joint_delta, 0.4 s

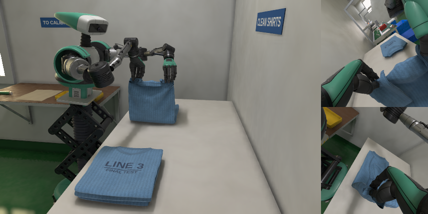R joints 91 47 -64 126 99 -86 4, 337 -57 279, -6 -22 -97, 23 95 -23, 1, tips 14 35 125, 21 50 126, 7 51 125, -13 48 122, -28 49 110. L joints 93 25 -76 80 113 -58 -36, 530 -72 275, 2 -24 -97, -10 96 -24, 1, tips 14 -37 125, 21 -54 127, 4 -54 126, -13 -49 122, -27 -49 110. Torso joints 262. Base. Camera 613 -1457 589, -8 94 -32, 100 9 0

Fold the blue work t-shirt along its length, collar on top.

R491599519541533507475499t506538481i498480490m499490494r500499499l500500500 L504420496451486509503499t506461480i498523489m501512494r500501499l500500500 B501524526
